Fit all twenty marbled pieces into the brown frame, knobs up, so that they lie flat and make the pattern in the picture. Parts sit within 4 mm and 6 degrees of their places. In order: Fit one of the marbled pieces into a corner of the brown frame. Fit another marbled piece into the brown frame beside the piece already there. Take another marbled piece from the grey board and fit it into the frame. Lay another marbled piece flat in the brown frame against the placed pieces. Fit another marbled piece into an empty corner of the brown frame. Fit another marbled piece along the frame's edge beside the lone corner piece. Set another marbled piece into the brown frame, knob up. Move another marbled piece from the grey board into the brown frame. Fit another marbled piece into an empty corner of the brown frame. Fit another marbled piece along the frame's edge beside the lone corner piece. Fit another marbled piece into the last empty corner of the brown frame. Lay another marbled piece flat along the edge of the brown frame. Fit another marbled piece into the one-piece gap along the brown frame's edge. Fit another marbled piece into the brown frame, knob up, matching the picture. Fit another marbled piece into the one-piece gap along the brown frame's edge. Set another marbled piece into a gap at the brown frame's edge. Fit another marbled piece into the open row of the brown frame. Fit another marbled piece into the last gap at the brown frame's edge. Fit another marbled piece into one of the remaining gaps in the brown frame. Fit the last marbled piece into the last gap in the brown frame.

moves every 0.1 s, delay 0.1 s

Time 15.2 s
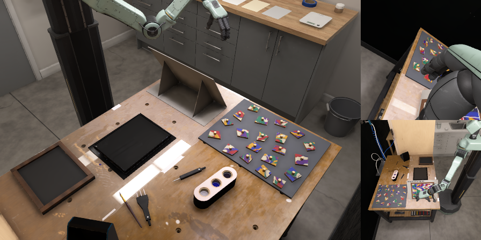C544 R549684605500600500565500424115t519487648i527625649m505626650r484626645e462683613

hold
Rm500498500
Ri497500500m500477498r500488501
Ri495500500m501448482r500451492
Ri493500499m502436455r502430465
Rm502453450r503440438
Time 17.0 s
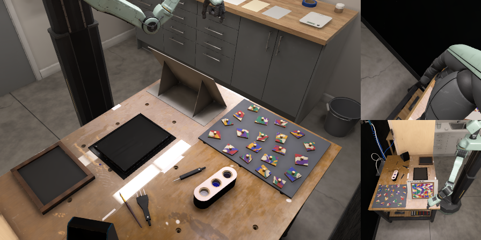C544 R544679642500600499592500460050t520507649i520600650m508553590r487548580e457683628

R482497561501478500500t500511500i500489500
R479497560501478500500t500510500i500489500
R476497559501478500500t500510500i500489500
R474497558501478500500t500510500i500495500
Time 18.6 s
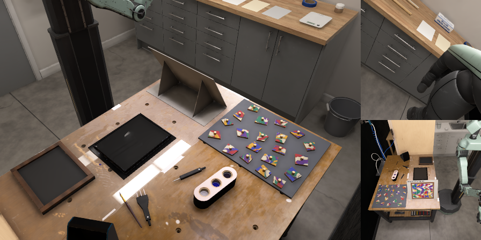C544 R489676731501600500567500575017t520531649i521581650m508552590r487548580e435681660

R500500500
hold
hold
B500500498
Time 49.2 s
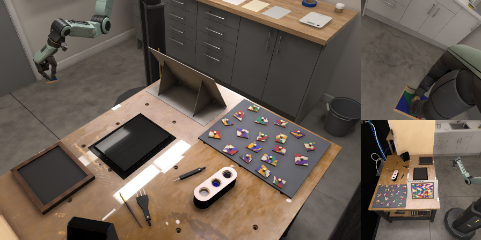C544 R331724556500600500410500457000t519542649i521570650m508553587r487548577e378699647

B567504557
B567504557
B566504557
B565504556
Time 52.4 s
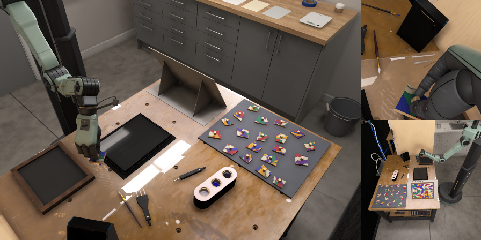C544 R419724431500600500493500400000t519542649i521570650m508553587r487548577e362699519

B508500509
B505500506
hold
hold
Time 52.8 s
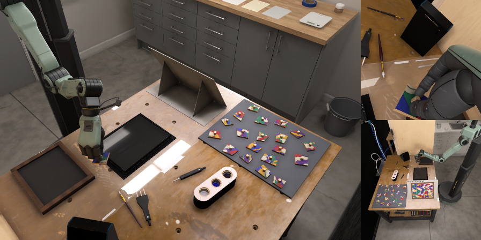C544 R422724430500600500495500400000t519542649i521570650m508552587r487548577e362699518

hold
R489501492500505500500 B500500500
R476504482500510500500
R463506474500515500500
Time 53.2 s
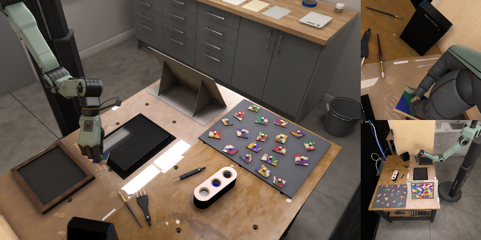C544 R418724428500600500490500401000t519542649i521570650m508552586r487548577e361699516

R453508469500519500500
R448509469500521500500
R446511471500521500500
R446513473500521500500
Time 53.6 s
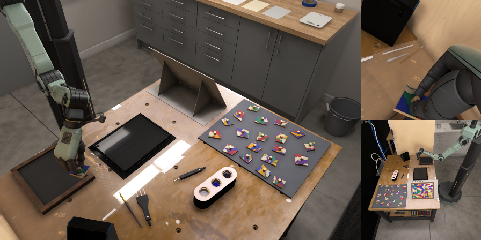C544 R397728415500600500461500408000t519542649i521570650m508552586r487548577e355697509

R446515476499520501500
R452518480499518501500
R460521485500515501500
R474522491500510501500
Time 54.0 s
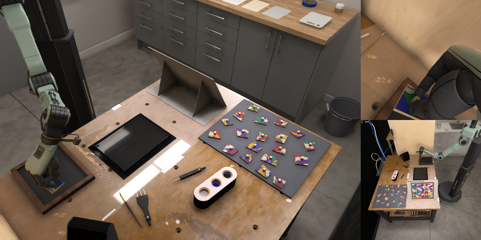C544 R375736405501600500436500423000t519542649i521570650m508552586r487548577e349696504

R488520496
R496512499499501500500
hold
hold
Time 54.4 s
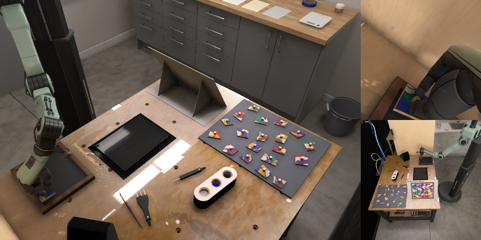C544 R369743403500600500431500427000t519542649i521570650m508552586r487548577e348697504

hold
R502505501499499501500
R503510501498498501500
R501511501
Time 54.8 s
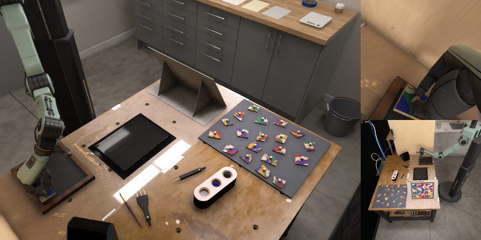C544 R370744403500600499432499427000t519542649i521570650m508552586r487548577e348698505

R500510500
R499508498
R500505496
R500502497
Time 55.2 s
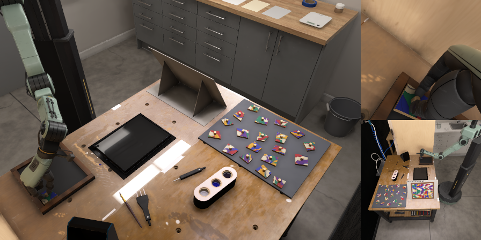C544 R370748402499600498433498426000t519542649i521570650m508552586r487548577e348698505

hold
R500500500
hold
R500500500
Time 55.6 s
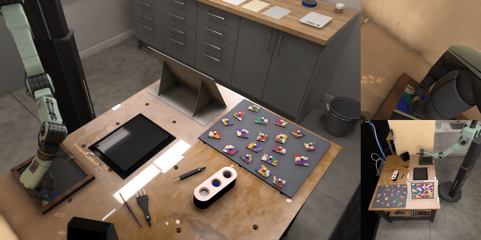C544 R370749402499600498433498426000t519542649i521570650m508552586r487548577e348697505

hold
Rt500501500
Ri500499500
R500501500t500499500i500501500
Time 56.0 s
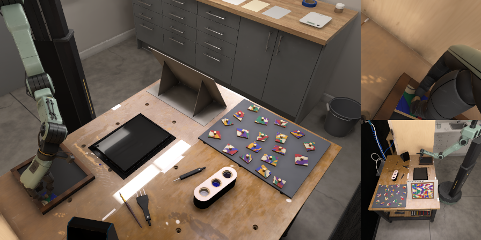C544 R370749402499600498433498426000t519542649i521570650m508552586r487548577e348698505

hold
Rt500499500i500501500
Rt500499500i500502500
Rt500497500i499504500
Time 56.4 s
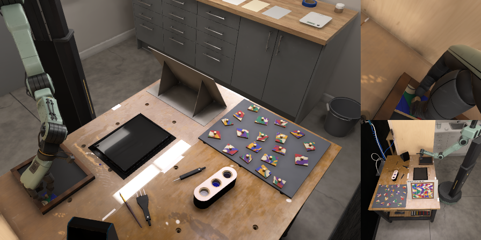C544 R370749402499600498433498426002t519541649i521571650m508552586r487548577e348698505

Rt500493500i499507500m500500501r500500501
R500498500t501491500i499509500m500500502r500500502
R500490500m500500502
R501481501m500500502r500500502
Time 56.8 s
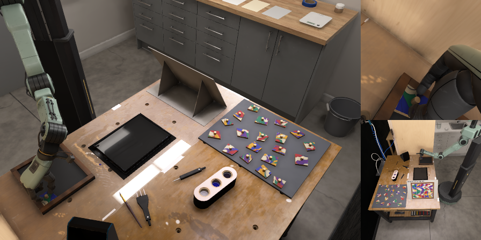C544 R370747402499600498433498426015t519532649i520580650m508553588r487548578e348697505

R506474504500498500500
R514471509500495500500
R528474519500489500500
R541480528501485500500
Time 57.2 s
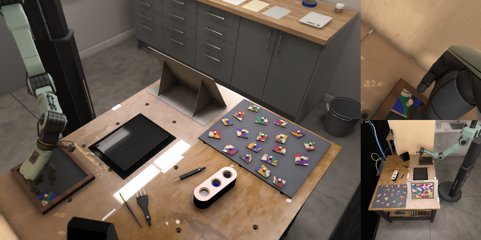C544 R377735406500600497440498420017t520531649i520581650m508553589r487548580e350699507

R546484534501483501500
R546487537501482500500
R545490539501481500500
R543490540501481500500
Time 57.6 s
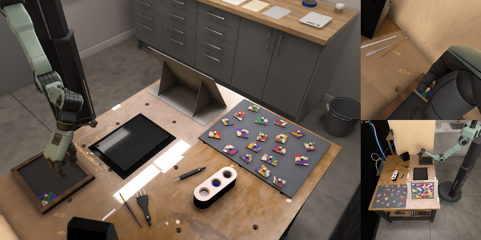C544 R397729423500600498464498407017t520531649i520581650m508553589r487548580e354703517

R541491543501481500500
R540492544501480500500
R538494546501480500500
R536494548501480499500
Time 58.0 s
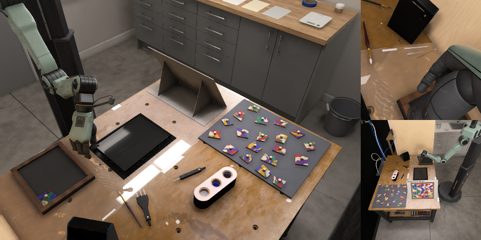C544 R415725442500600498493498400017t520531649i520581650m508553589r487548580e357706527

R534494549502480499500
R532494550502480500500
R530495552501479500500
R527495554501479500500
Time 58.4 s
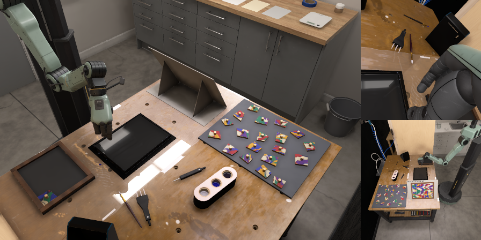C544 R430722465500600498524498403017t520531649i520581650m508553589r487548580e357709536

R524495555501479500500
R522495556501479500500
R519496557502479500500
R516496555502479500500
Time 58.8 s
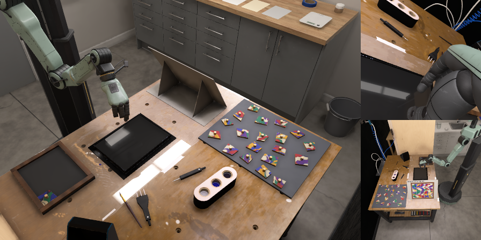C544 R440720490500600499554499416017t520531649i520581650m508553589r487548580e356712544

R512497546501483500500
R507498533501488500500
R503500517502493500500
hold
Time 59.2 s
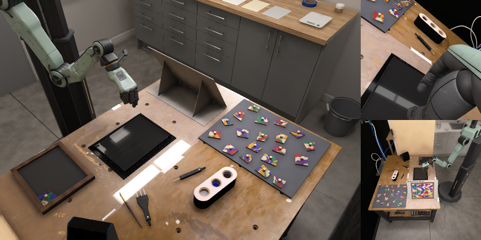C544 R443719505500600499569499428017t520531649i520581650m508553589r487548580e355713549

hold
hold
R500499500500500500500
B499500499
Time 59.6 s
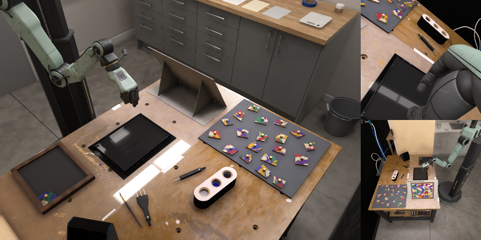C544 R443719505500600500570500428017t520531649i520581650m508553589r487548580e355713548

B496500496
B493500494
R500500501 B490500491
B487500489
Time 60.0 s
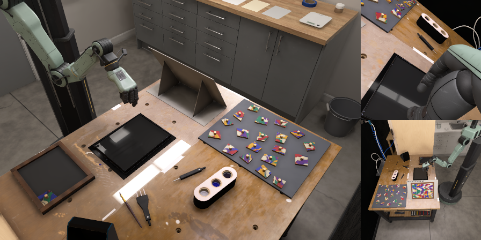C544 R442719505500600500568500427017t520531649i520581650m508553589r487548580e355713551

B484500487
B482500484
B480500481
B477500479
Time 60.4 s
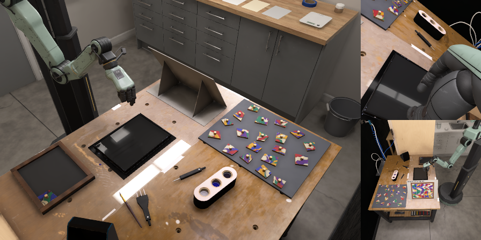C544 R439719507500600500565500424017t520531649i520581650m508553589r487548580e354713557

R500500500 B473501477
B471501475
B469501474
B466501472
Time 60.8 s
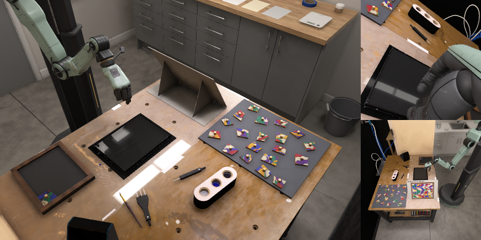C544 R434719511500600500558500419017t520531649i520581650m508553589r487548580e353713567

B464501469
B461501467
B459501464
B457502462
